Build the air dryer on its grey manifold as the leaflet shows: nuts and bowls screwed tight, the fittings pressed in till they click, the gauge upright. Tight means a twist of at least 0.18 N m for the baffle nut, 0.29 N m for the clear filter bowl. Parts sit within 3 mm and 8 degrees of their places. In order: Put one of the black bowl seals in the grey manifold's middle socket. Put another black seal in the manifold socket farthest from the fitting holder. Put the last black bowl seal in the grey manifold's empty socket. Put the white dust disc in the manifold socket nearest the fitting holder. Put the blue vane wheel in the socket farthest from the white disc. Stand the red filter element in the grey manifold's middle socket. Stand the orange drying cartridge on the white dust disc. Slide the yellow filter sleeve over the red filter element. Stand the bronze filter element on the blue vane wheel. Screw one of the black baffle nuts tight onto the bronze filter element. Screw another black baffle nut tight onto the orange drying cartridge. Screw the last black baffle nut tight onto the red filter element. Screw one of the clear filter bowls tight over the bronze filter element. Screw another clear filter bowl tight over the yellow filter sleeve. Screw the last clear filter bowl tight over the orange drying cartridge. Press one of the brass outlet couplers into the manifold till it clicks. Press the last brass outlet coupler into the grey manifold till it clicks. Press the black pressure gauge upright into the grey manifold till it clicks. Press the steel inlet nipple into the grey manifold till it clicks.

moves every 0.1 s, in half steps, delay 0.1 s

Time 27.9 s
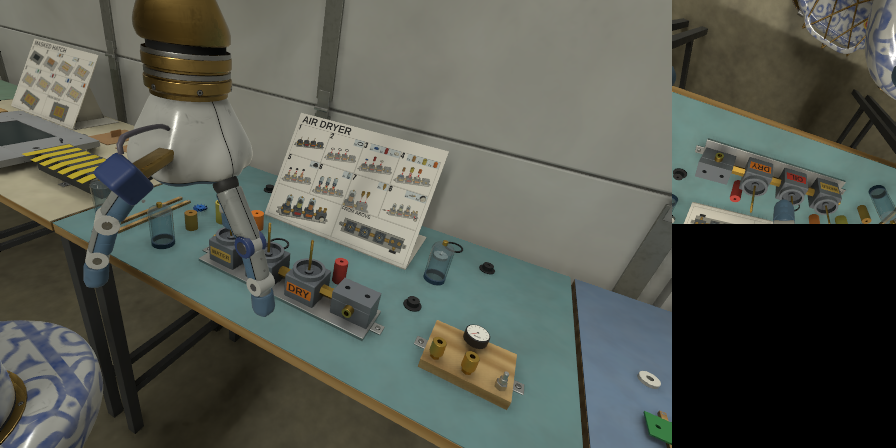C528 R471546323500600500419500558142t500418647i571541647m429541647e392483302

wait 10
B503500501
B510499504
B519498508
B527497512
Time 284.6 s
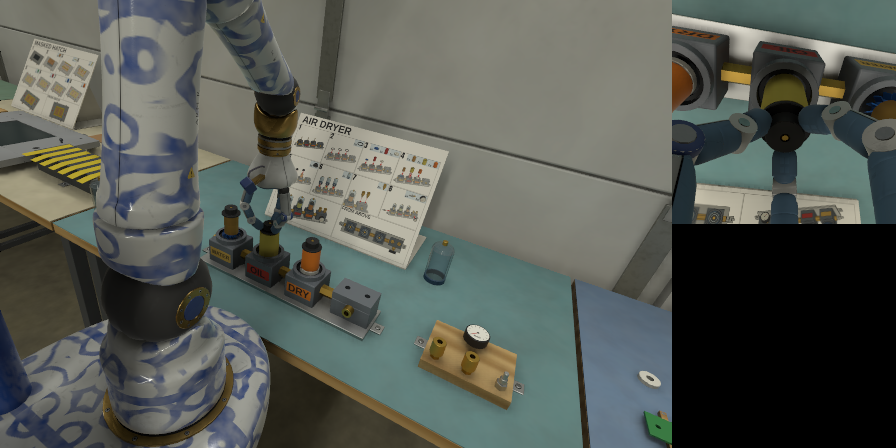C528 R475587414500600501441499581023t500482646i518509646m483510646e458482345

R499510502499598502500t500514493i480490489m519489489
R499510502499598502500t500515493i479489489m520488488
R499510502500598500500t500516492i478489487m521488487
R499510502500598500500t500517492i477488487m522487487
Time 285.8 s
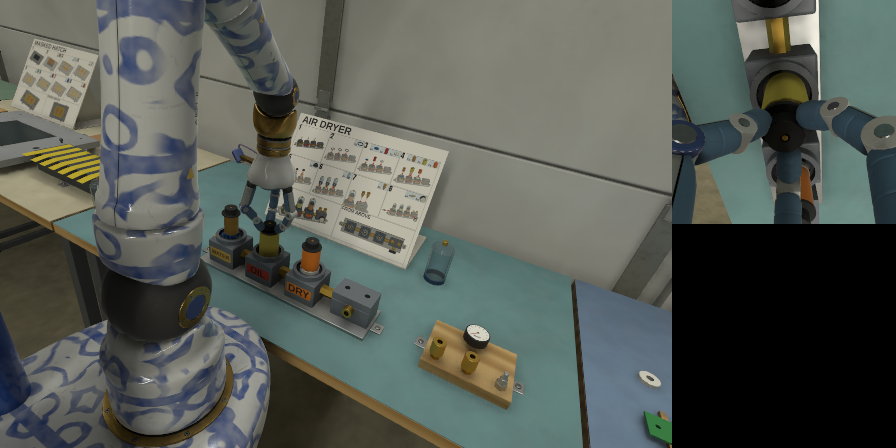C528 R475587413500600501590499543023t500482646i520506646m485513646e458482345

R501510502500516500500t500524487i467486479m528480479
R501510502498542499500t500525486i467486478m528479478
R501510502498544499500t500525485i465486477m528479477
R501510502500524500500t500526485i464487476m528477476
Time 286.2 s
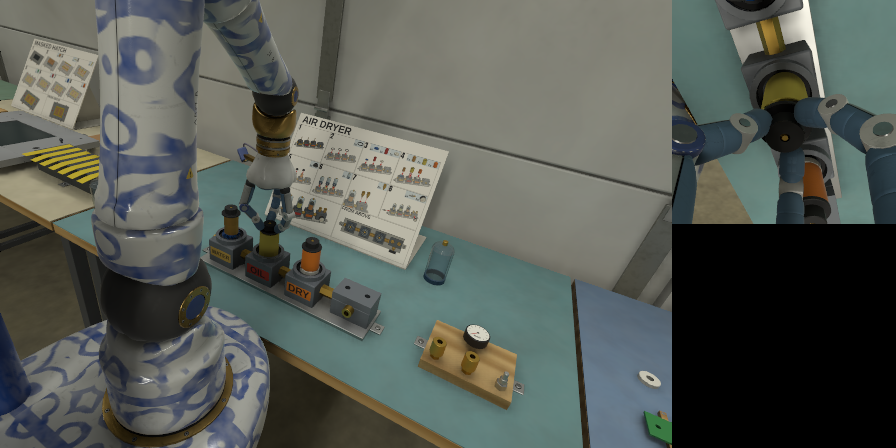C528 R475587413501600501597499526023t500483645i521503646m487515646e458482345

Rt500526484i463488475m529475475
Ri462488474m529475474
Rt500527483i461488473m530474473
Rt500524485i466486476m529479476
Rt500512494i479493489m516486489
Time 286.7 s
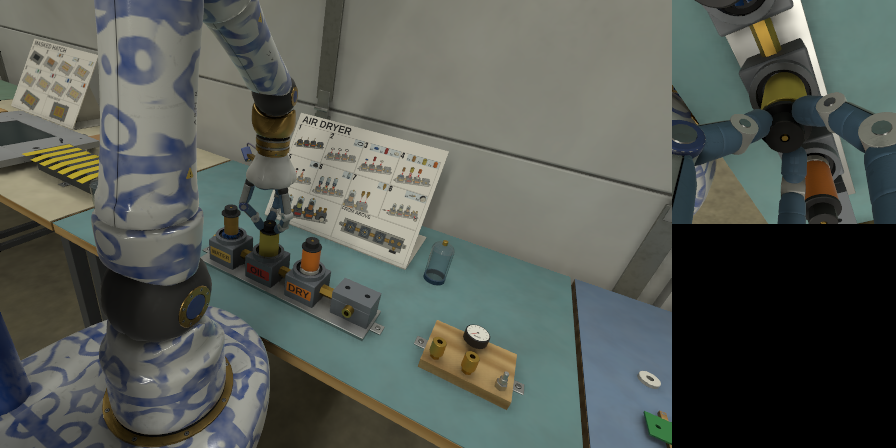C528 R475587413501600501598499520023t500483645i522502646m488516645e458482345

Rt500498500i495502499m500496499
R501508504t500492502i502506501m493500501
Rt500491502i503508501m491500501
Rt500491502i503508501m490499501
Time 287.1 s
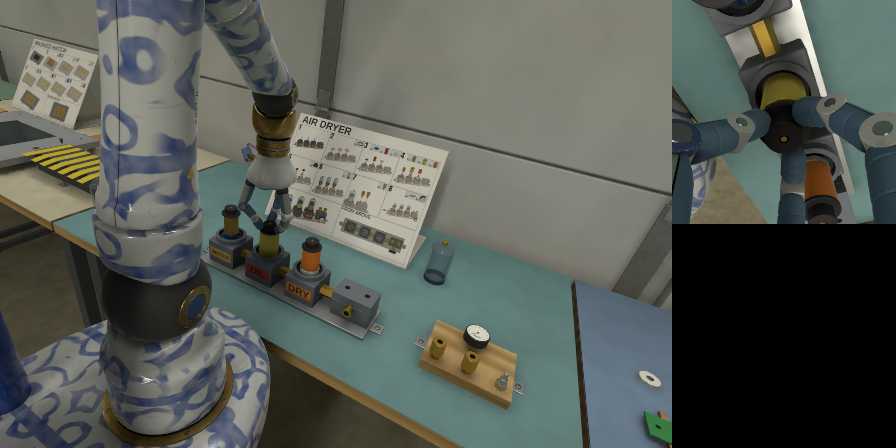C528 R475587414501600501598499520026t500481645i521504646m486516645e458482345

R500506500t500491502i500508500m491498501
Ri498504500m494496501
Rt500500501m499497500
Rt500503500m502499500
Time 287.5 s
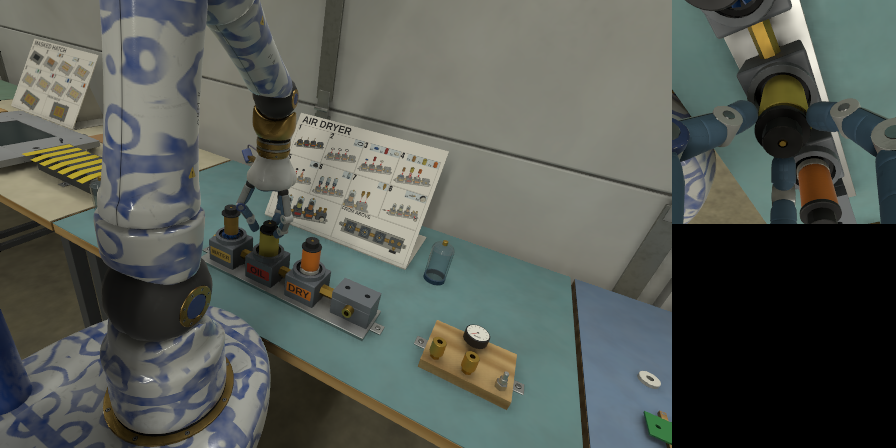C528 R475588414501600501598499520039t500471647i522513646m475513647e458482346

hold
hold
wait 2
R500500500500494500500m502500500
R500498500500466500500
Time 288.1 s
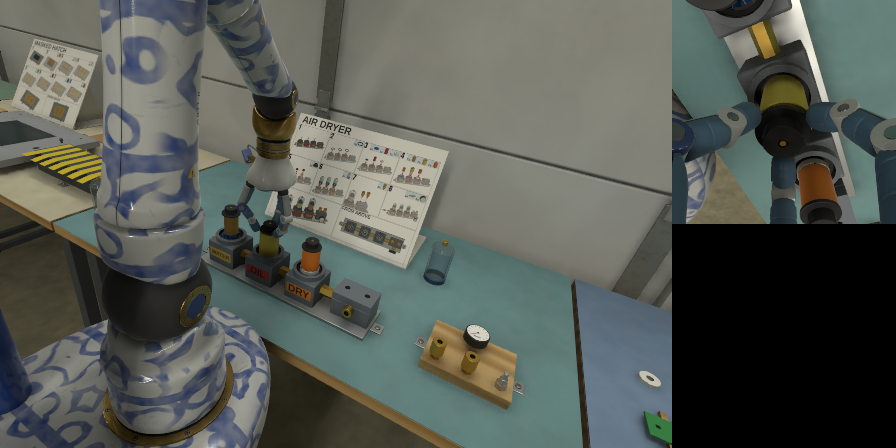C528 R475588414501600501598499520036t500474647i522513646m477513647e458482346

R500496500500436500500
R500496500500422500500
R500496500500418500500
R500496500500420500500t500501499
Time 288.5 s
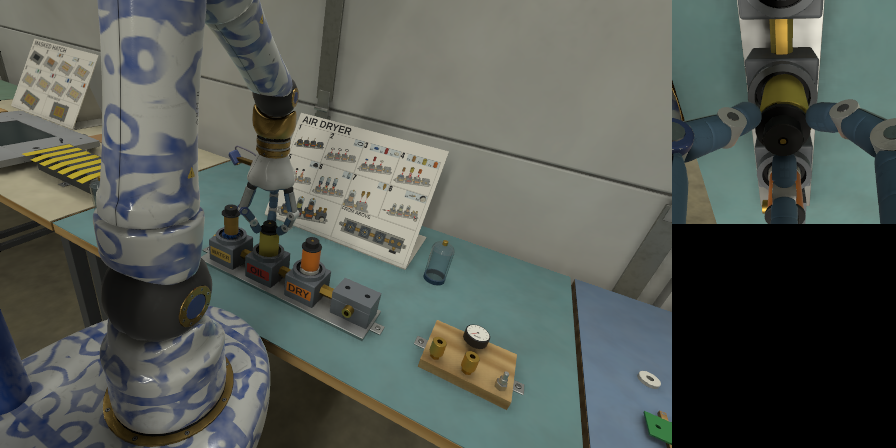C528 R475587414500600501581499558035t500474647i522513646m478513647e458482345

R500498500500420500500m500499500
R500500500500418500500m499500500
R500502500500424500500
R500502500500454500500
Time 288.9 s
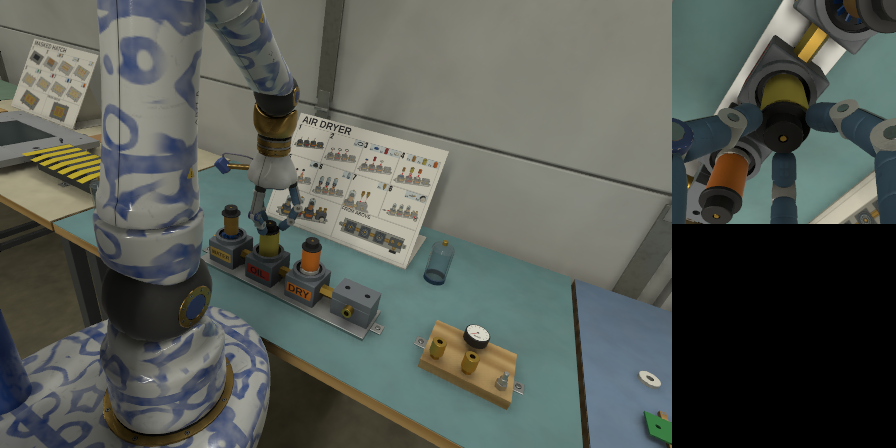C528 R475587414500600501532499595034t500475646i522513646m479512647e458482345

R500500500500484500500
R500500500
hold
hold
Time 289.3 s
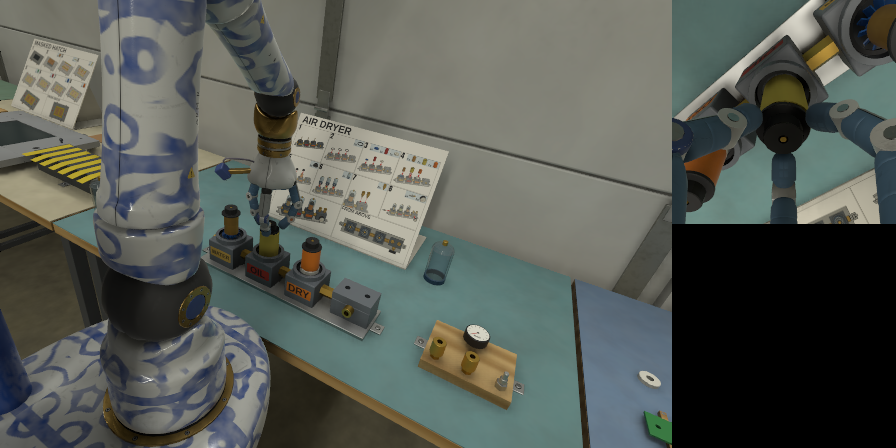C528 R475587414500600501511499599034t500475646i522513646m478513647e458482345

Rt500502500i498499500m503499500
Rt500504500i496498500m505498500
hold
Rt500499500i496498500m500499500
Ri499499500
Rt500506498i493496497m509495496
R500500500500508500500
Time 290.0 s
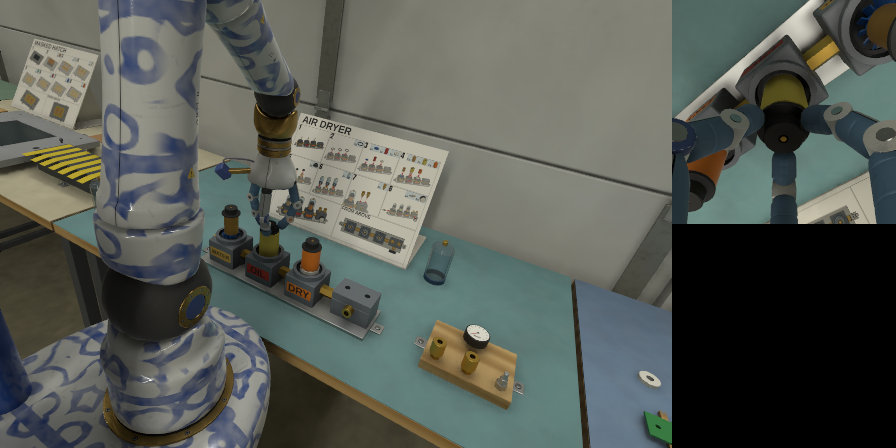C528 R475587414500600501511499599030t500476646i519511647m479512647e458482345

R500502500498546499500
R500506500498580499500i494497497m507496497
R500506500500560500500t500504499i492497497m507494497
Rt500505498i490498496m507492496
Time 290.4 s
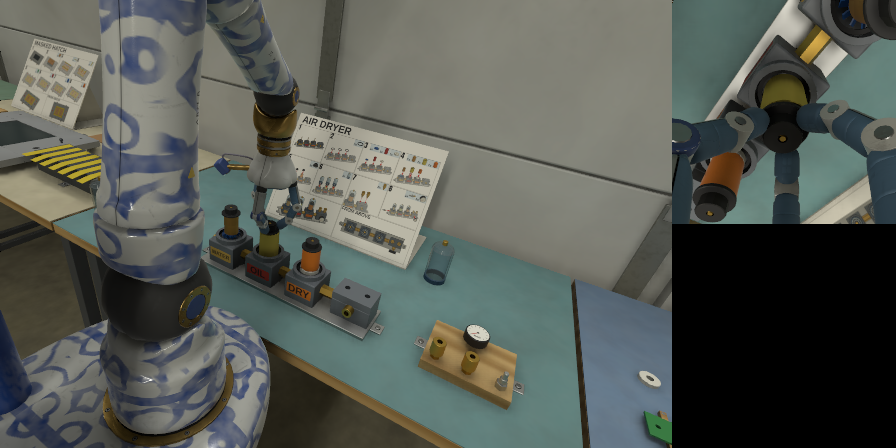C528 R475587414500600500542499591024t500480645i519507646m484512646e458482346

Ri489497496m508491496
R501506498500502500500t500506498i488497495m509490495
Rt500507497i487496494m510490494
R501506498500506500500t500508497i486496494m511489494
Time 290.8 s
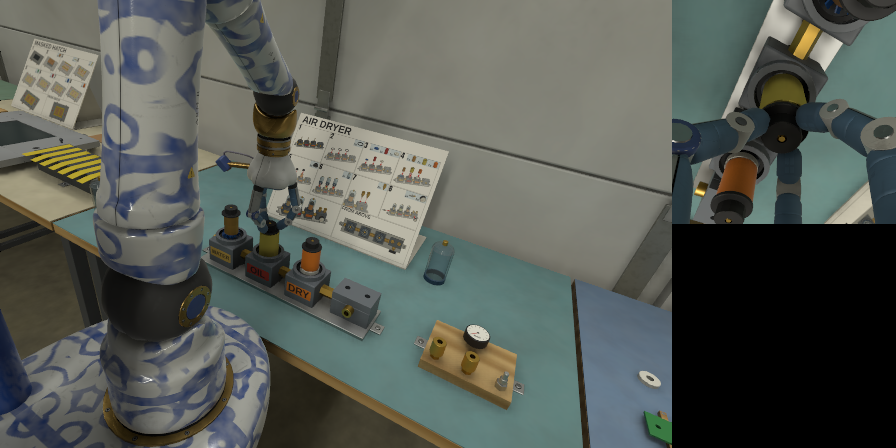C528 R475587414500600501550499586024t500481645i519507646m485513646e458482345

R501506498500528500500t500509496i485495493m512488493
R501506498498546499500i483495492m513488492
R501506498498536501500t500510496i482495492m513486492
Rt500511495i480496491m513484491
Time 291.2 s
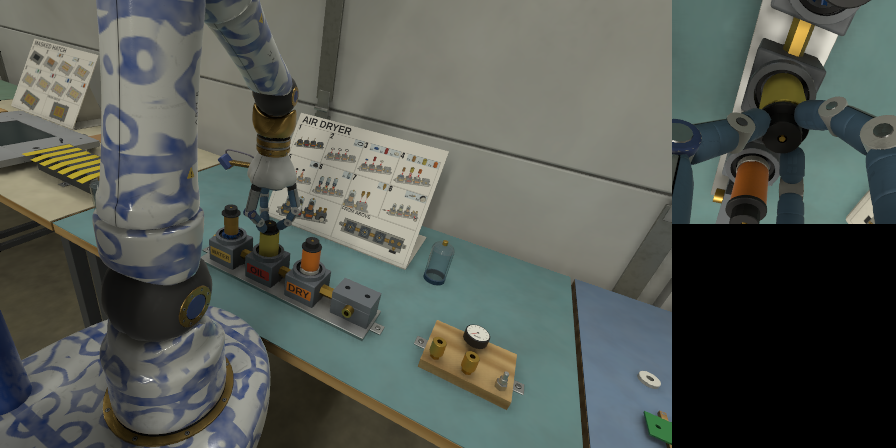C528 R475587414501600501565499576024t500481645i520505645m487516645e458482345

R501504498500504500500i479496490m514483490
Rt500512494i478495489m515482489
Ri478494489m516484489
Rt500508497i483497493m511487493
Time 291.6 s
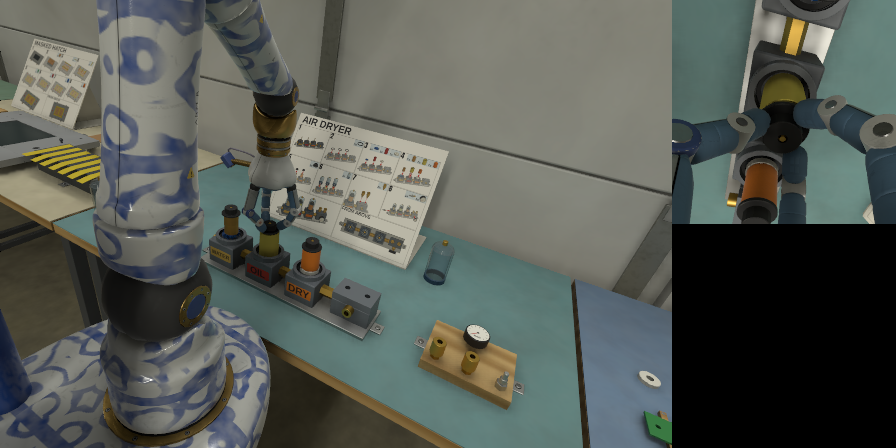C528 R475587414500600501569499572024t500481645i520504645m488516645e458482345

Rt500500499i493503498m501493498
Rt500494502i501507501m493497501
Rt500493502i502508501m491498501
Rt500493503i504507502m490497502
R500504500i503506501m492498501
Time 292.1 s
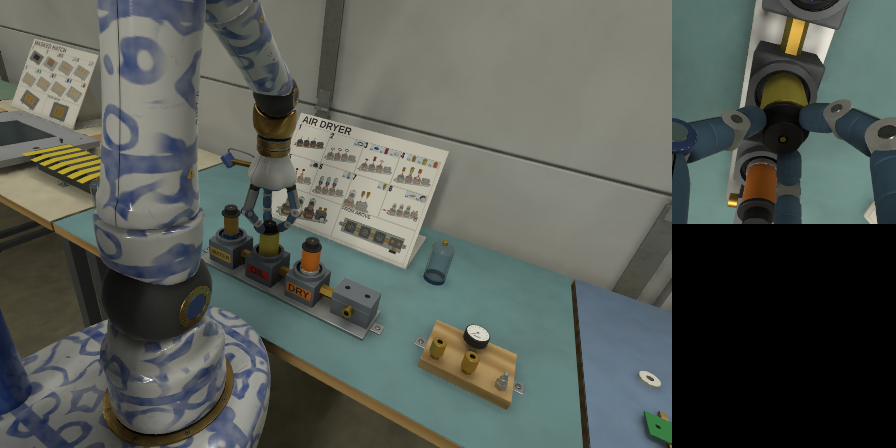C528 R475587414500600501570499572030t500476646i521510646m482514646e458482345

Rt500497501i501502501m494498501
Rt500500499
Rt500501499i499499500m501500500
Rm503501500
R500498500t500501500
R500486500t500501500
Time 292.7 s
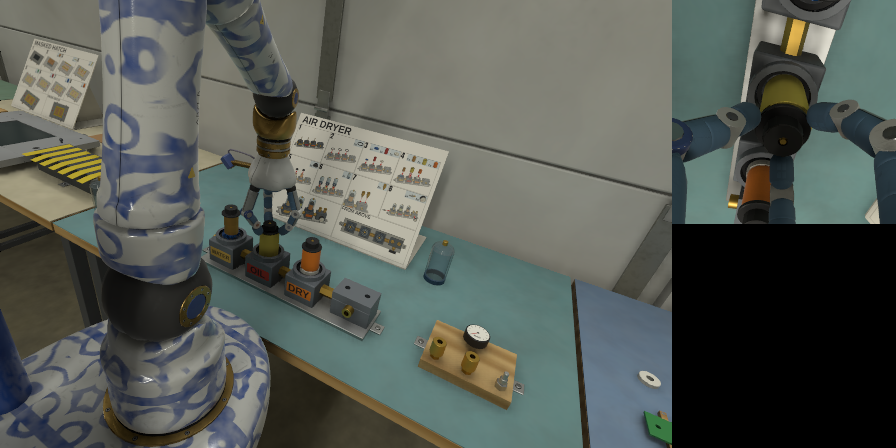C528 R475588414500600501570499571036t500474647i522513647m476512647e458482346

R500474500
R500470500
R500474500
R500484500
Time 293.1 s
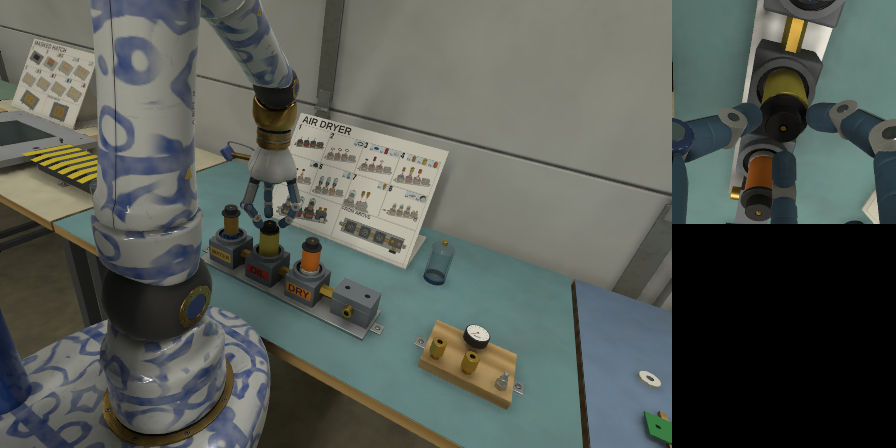C528 R475583414501600501570499571035t500475647i522513647m478513647e457482343

hold
hold
hold
R491484502500496500500t500495500i505502500m496502500
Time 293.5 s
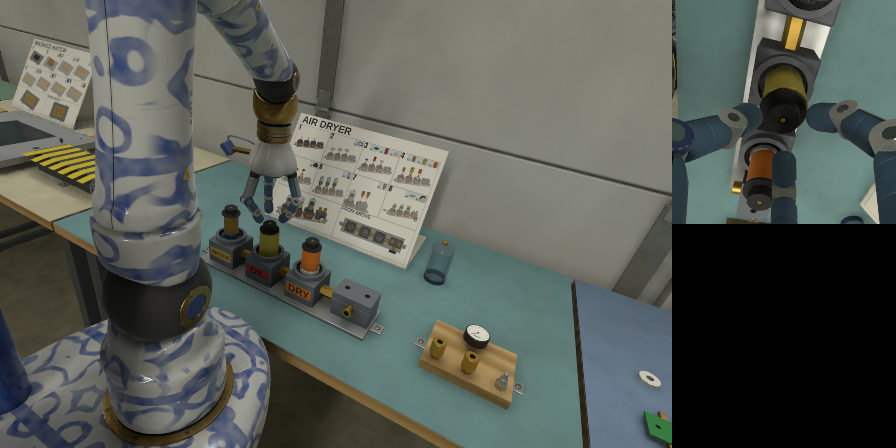C528 R475581414500600501570499571035t500475647i522513647m478513647e456482342

R482470505500490500500t500489500i510505500m491505500
R470474510500484500500t500485500i514507500m487508500
R458484515500476500500
R444492522498470499500
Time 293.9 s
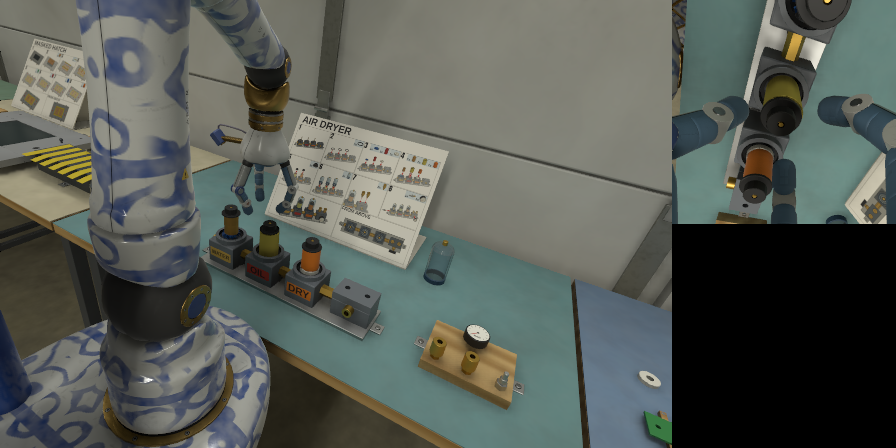C528 R470576415501600501563499578057t500463647i532518647m469518647e455482341

R435496525498466499500
R430500528499464502500t500499500
R426504527499466502500
R426504527500466500500
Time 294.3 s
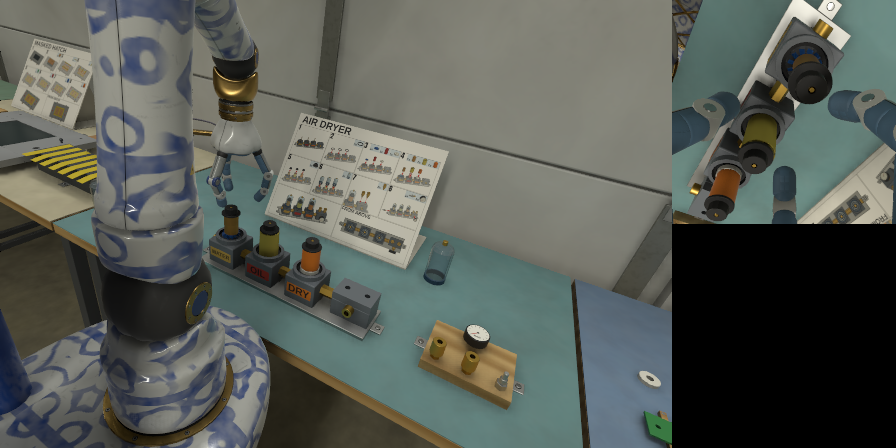C528 R455575421501600500541500591066t500459647i536520647m465521647e455482345

R425506529502464501500
R426508527501466502500
R425506529499466502500
R425506529500466500500
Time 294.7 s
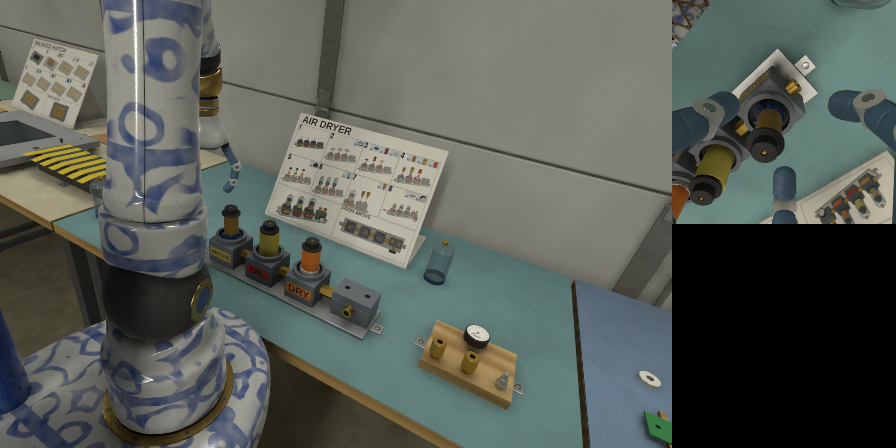C528 R438577427501600500515500599066t500459647i536520647m465521647e455483352

R426510527501466502500
R428512526501464502500
R432512527500466500500
R440518523500470500500
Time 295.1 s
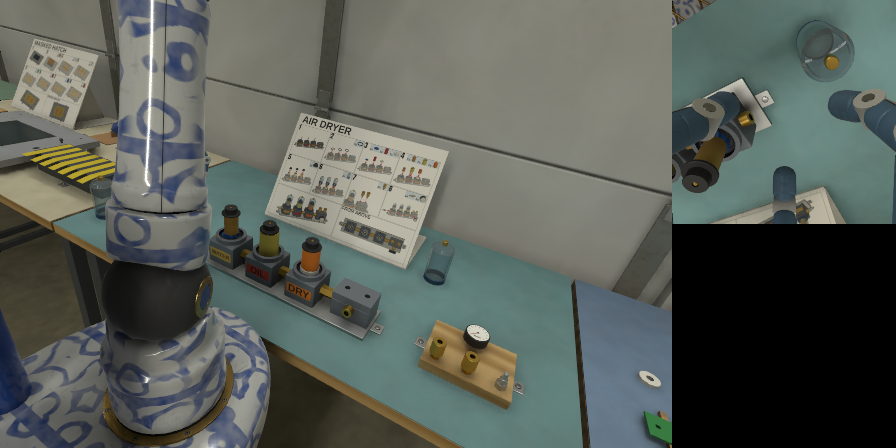C528 R422579433501600500487500599066t500459647i536520647m465521647e453486363

R451524519501476502500
R465528513501486502500
R479532507500494500500
R491520504
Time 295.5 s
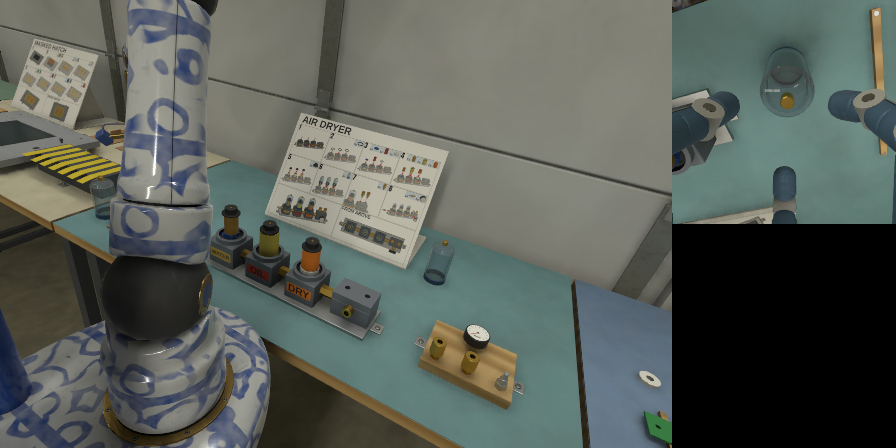C528 R412585436501600500473501596066t500459647i536520647m465521647e451490372

hold
hold
hold
hold
R501520496
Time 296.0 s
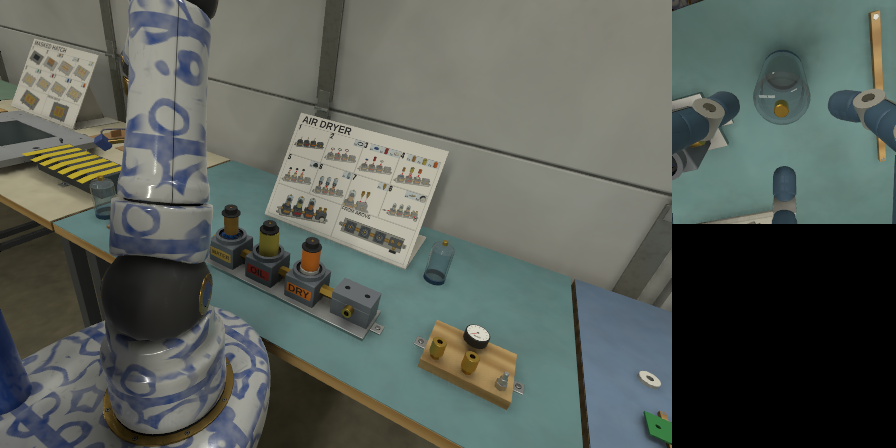C528 R411587437501600500472500596066t500459647i536520647m465521647e450491374

R500542494
R499552498
R500552500
R502546501
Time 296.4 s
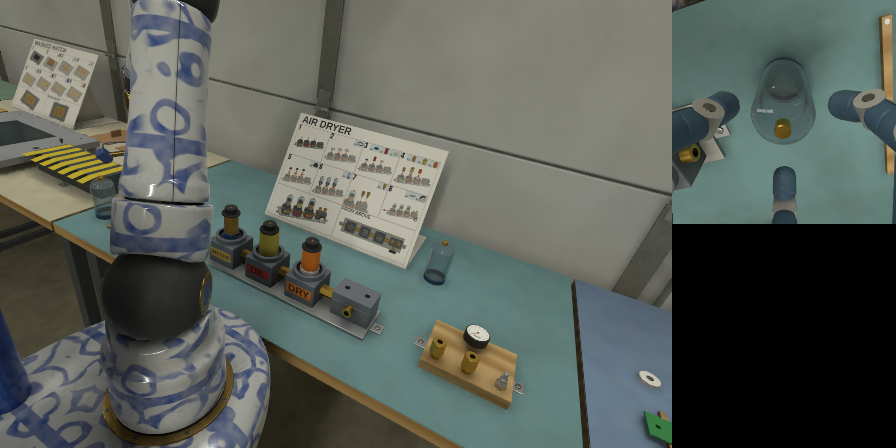C528 R411594436501600500472501596066t500459647i536520647m465521647e450493376

R500536500
R500520500
R500506500
hold
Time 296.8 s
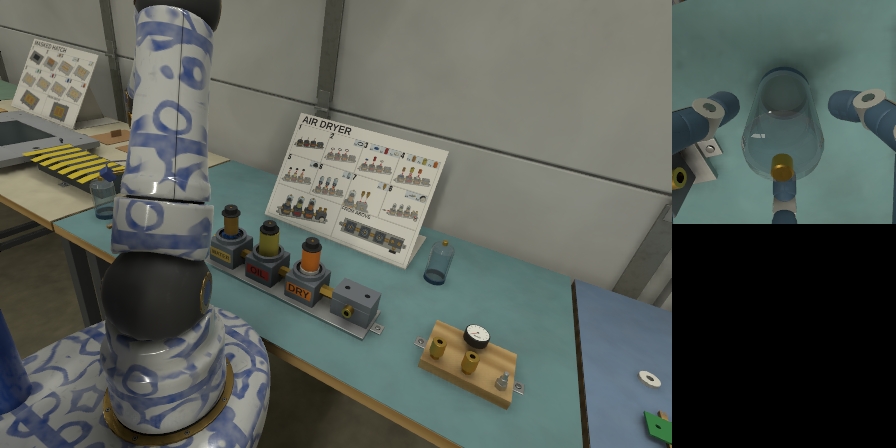C528 R411602436501600500472501596066t500459647i536520647m465521647e449495380

hold
Rt500503500i497499500m503498500
Rt500505500i495498500m505497500
Rt500505500
Rt500505500i495497500m505497500
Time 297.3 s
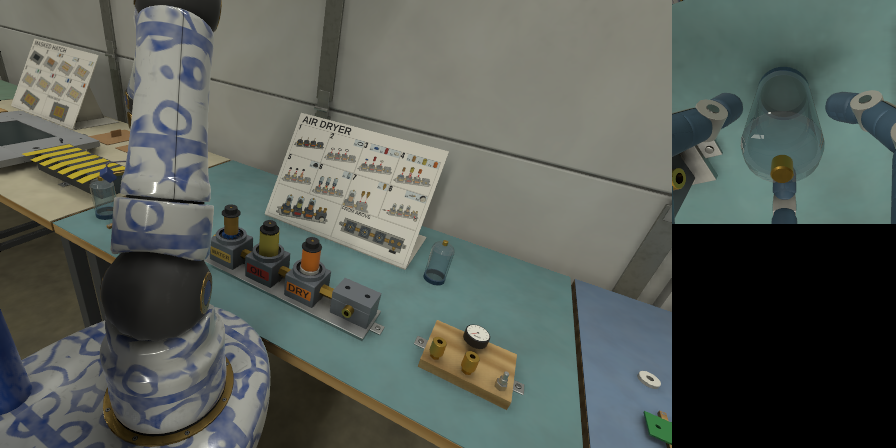C528 R411602436501600500472500596060t500462647i533519647m467519647e449495380

Rt500505500i495497500m505497500
Rt500505500i495497500m505497500
Rt500505500i495497500m505497500
Rt500501500i495497500m505497500
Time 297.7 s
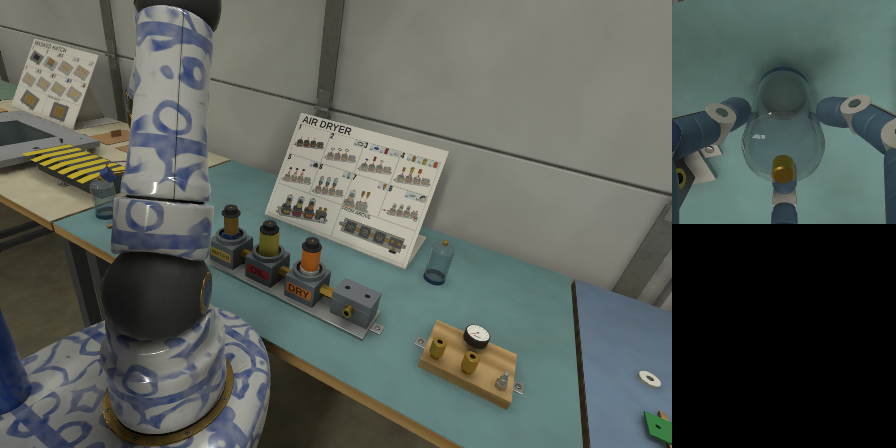C528 R411602436501600500472500596049t500467647i528516647m473516647e449495380

Rt500504499i495497498m505496498
Rt500512496i486492494m514491494
Rt500520493i477487489m523487489
Rt500522492i476486488m525486487
Rt500521492
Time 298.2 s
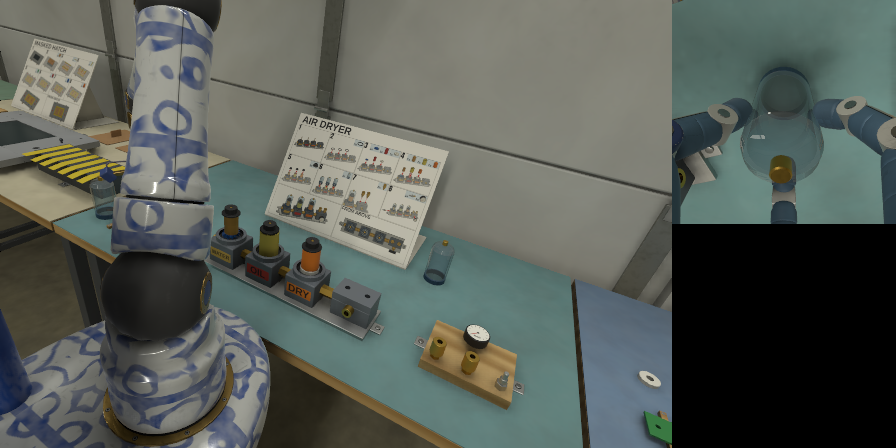C528 R411603436501600500472500596045t500469647i526515646m474515647e449495380

Rt500520492m525485487
Ri476486488m524485487
hold
hold
R501480498
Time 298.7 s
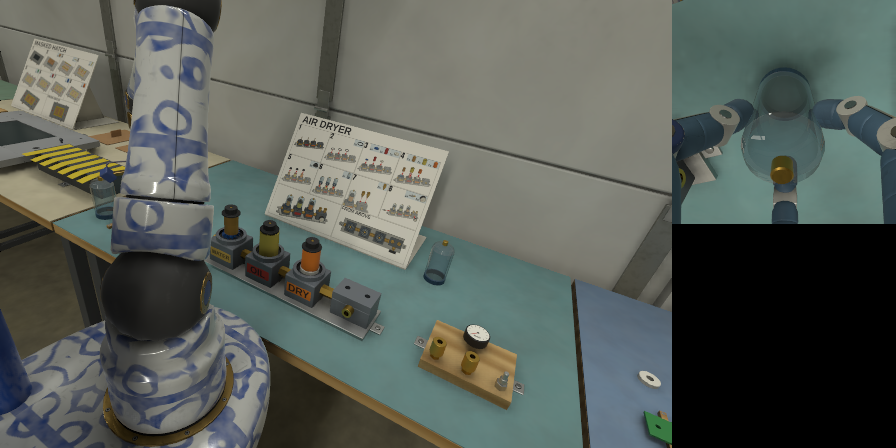C528 R411603436501600500472500596044t500469646i526515646m475516646e449495380

R502460499500498500500
R512446495500490500500
R521442493500480500500
R531442492500472500500
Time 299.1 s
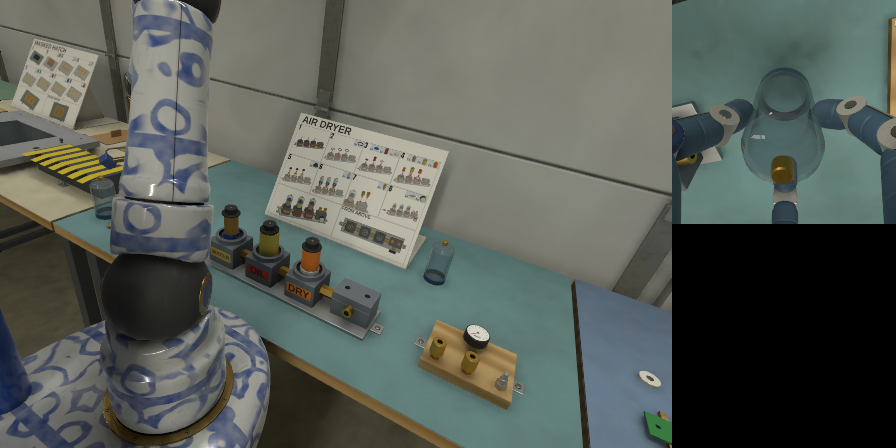C528 R413593436500600500467500594044t500469646i526515646m475516646e450492376

R540442490500466500500
R545444488498464499500m523484488
R548444484498464499500
R549444487500464500500
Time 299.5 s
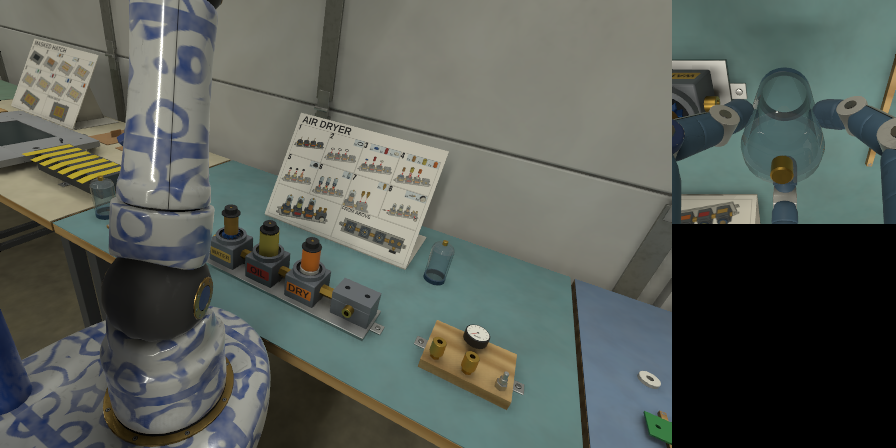C528 R422581433500600500444500583044t500469646i526515646m475515646e454488366

R549446487500462500500
R549450487498462499500
R551454487498464499500
R552460485500464500500
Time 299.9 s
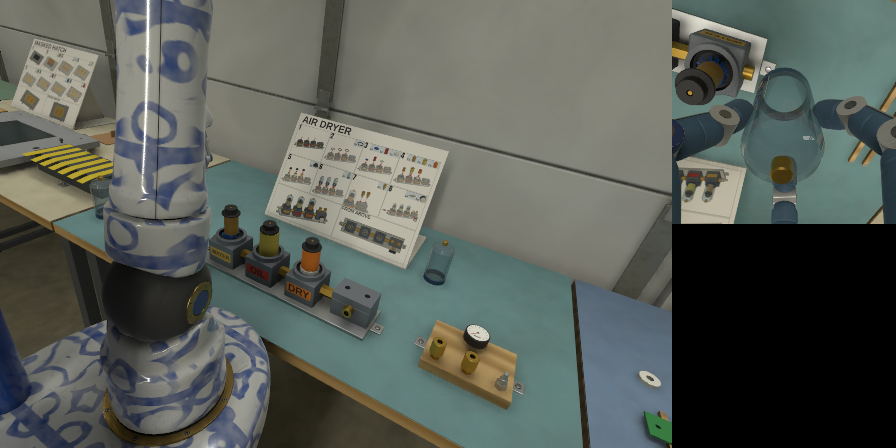C528 R433569430500600501422499563044t500469647i526515646m475515646e456484356

R554464486501464498500
R554472486499464498500
R551482487498464499500
R545494488500470500500
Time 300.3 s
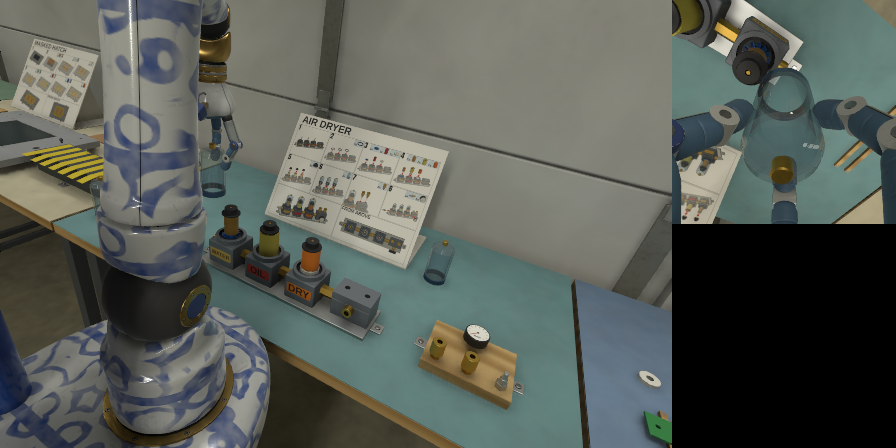C528 R445562428500600501408500539044t500469647i526515646m475515646e455483349

R536504491501476498500
R526516495499484498500
R520526495498492499500
R509518498500498500500
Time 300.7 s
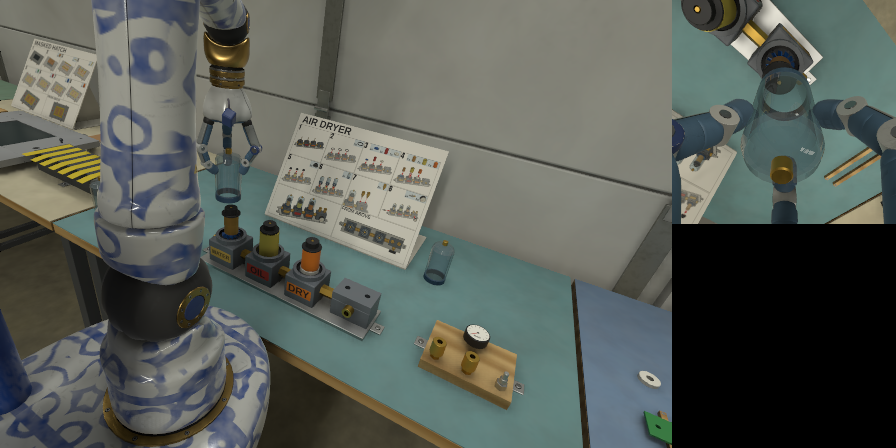C528 R452564426500600500403500524044t500469647i526515646m475515646e456482346

hold
hold
R500498500
R502500501
R502506501
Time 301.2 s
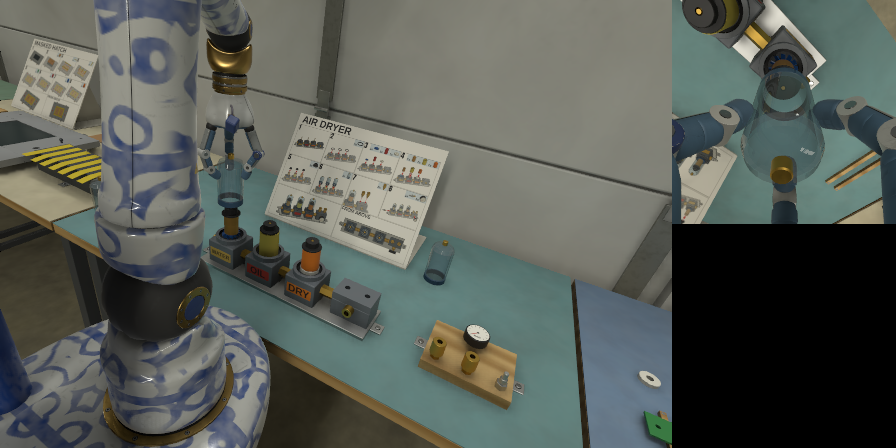C528 R453566426500600500403500524044t500469647i526515646m475515646e456482347

R502514499
R502516499
R500518500
R500528500
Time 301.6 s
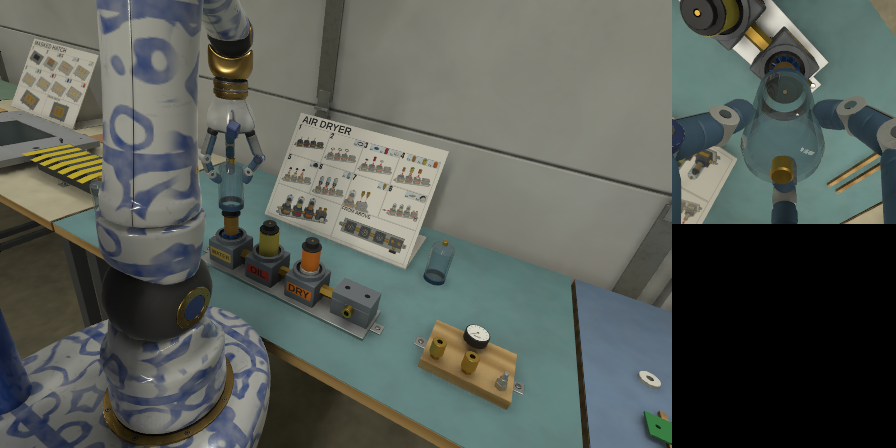C528 R453568426500600500403500524044t500469647i526515646m475515646e456482347

R500538500
R500548500
R500554500
R500548500
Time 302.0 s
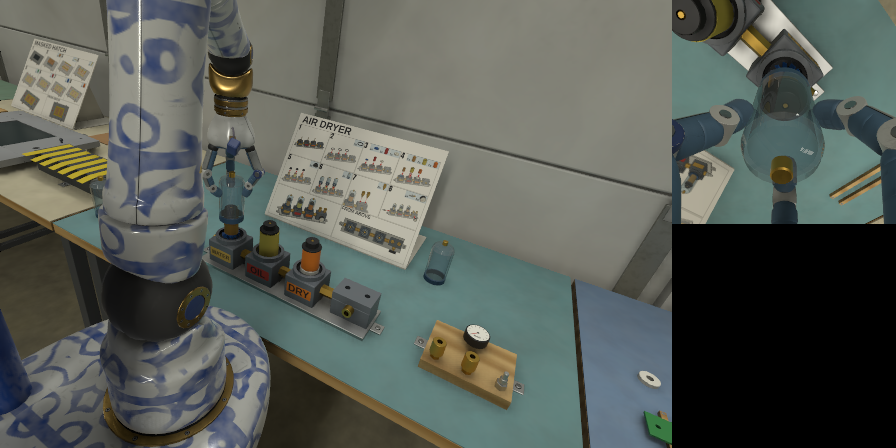C528 R453577426500600500403500524044t500469647i526515646m475515646e458483350

R500538500
R500520500
Rm523483488
hold
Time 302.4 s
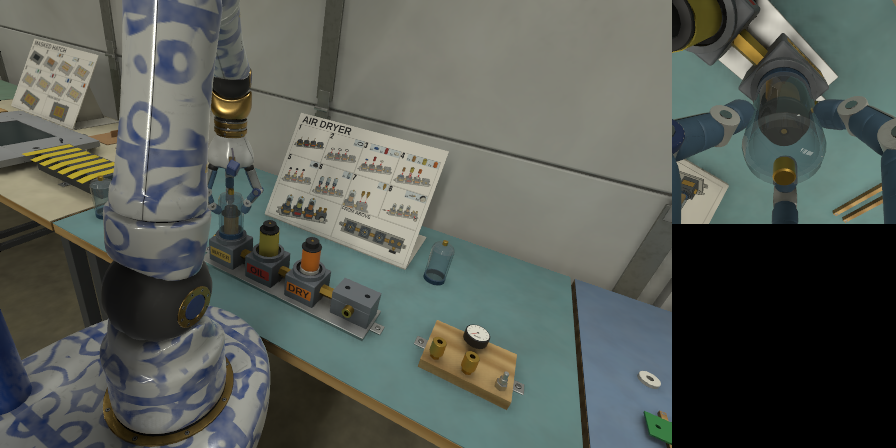C528 R453585426500600500403500524044t500470646i526515646m475516646e459484354

hold
R502504501500542500500
R502504501500584500500
R502506501500598500500
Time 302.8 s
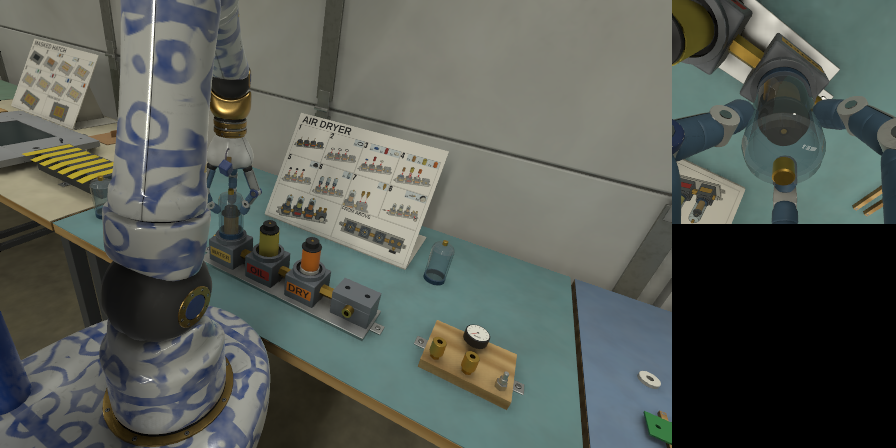C528 R453585426500600501410500544044t500470646i526515646m475516646e459484354

R502506499500600500500
R502506499500600500500
R502506501499602502500
R500506500499600502500
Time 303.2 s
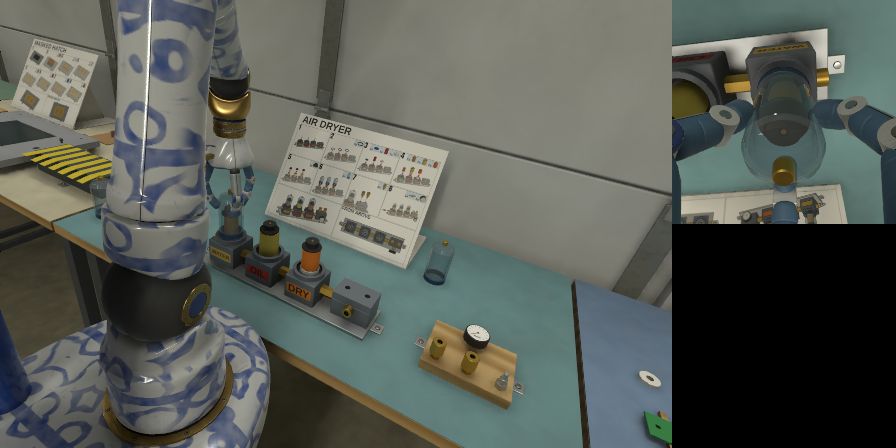C528 R453585426501600501465500594044t500470646i526515646m475516646e458484354

R500506500500602500500
R500504500500600500500
R500504500499600502500
R500506500499598502500
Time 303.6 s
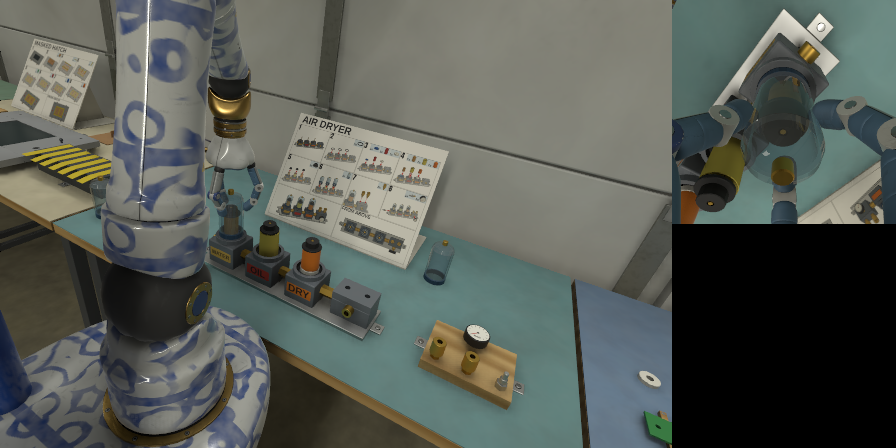C528 R453585426500600500540500592044t500469646i526515646m474515646e457484354

R498504499500600500500
R498504499500602500500
R498504499500600500500
R498504501500600500500
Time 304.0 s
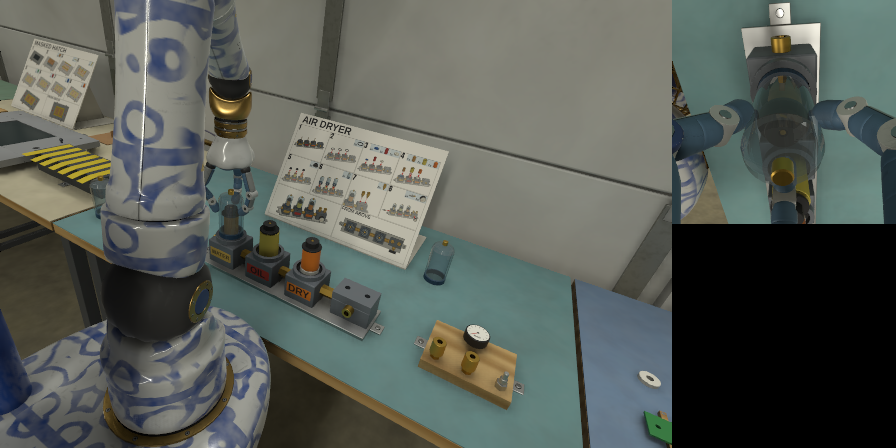C528 R453585426500600500592500539044t500470646i525515646m474515646e457484354

R499504502500600500500
R499504502500600500500
R498504501500600500500
R499504502500600500500
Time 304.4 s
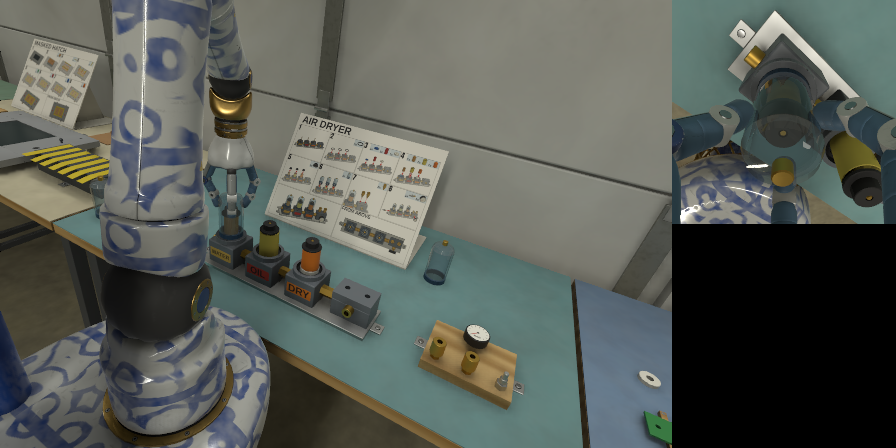C528 R453585426500600500593500464044t500470646i525515646m474515646e456484354

R499504504500600500500
R499504504500600500500
R499504504500592500500
R499504504500558500500
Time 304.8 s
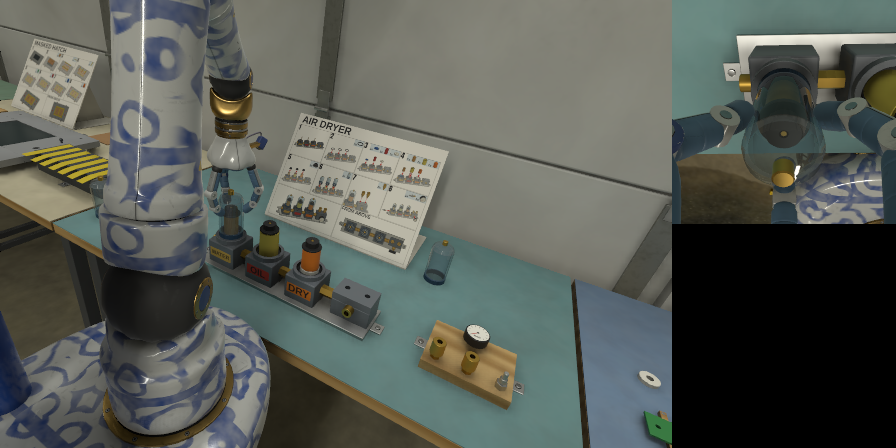C528 R453585426499600500544500410044t500470646i525516646m474516646e456484354

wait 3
Rt500510497i488492496m512490495
Rt500499500i499500500m501500500
Ri501500500m499500500
Rt500498500i501500500m499500500
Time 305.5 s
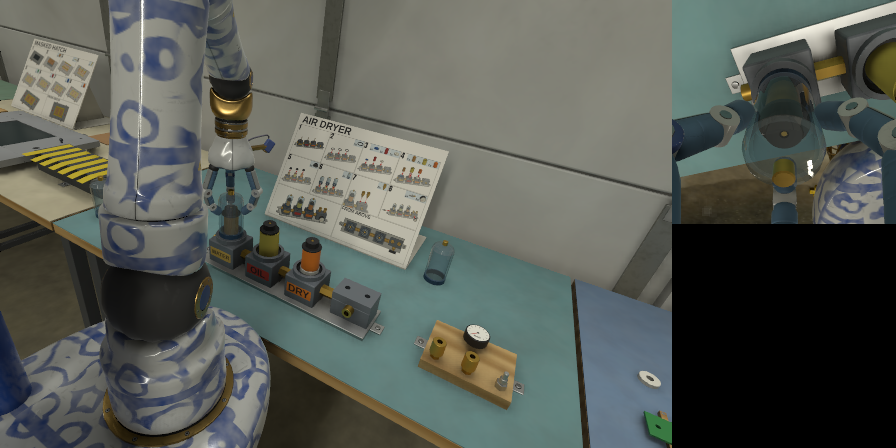C528 R453585426499600500529500404045t500470646i526517646m473516647e456484354

Rt500498500i501500500m499500500
Rt500497500i502500500m498500500
R500500500t500494501i507502500m494502500
Ri508502500m493502500
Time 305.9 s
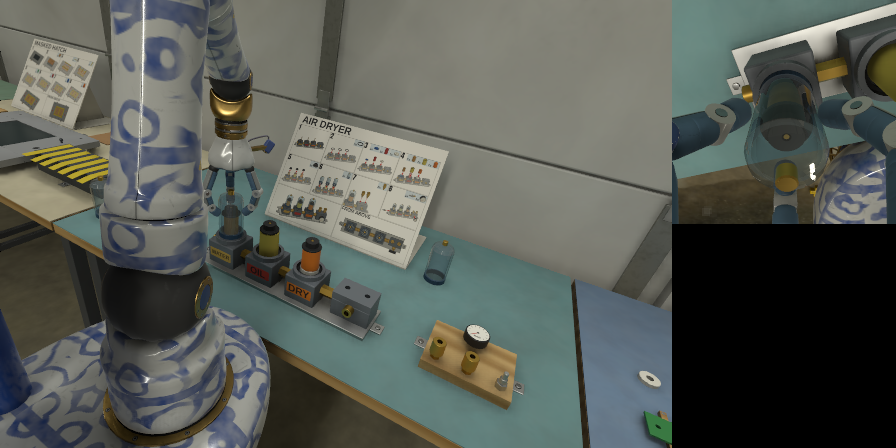C528 R453586426499600500528500404052t500467646i528518647m471518647e456484355

Rt500495501i505502500m496502500
hold
Rm501500500
hold
R500500500500476500500
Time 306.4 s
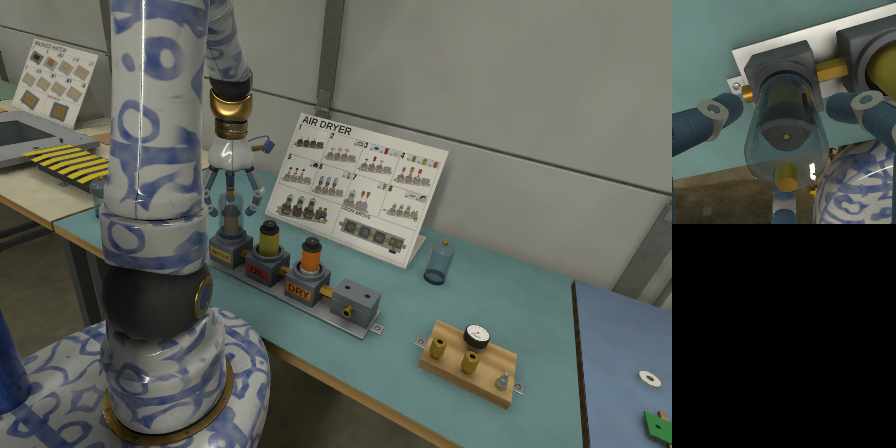C528 R453586426499600500528500404063t500461647i534520647m466520647e456484355

R500500500500432500500
R500500500500404500500
R501500498502396501500
R501500498502394501500
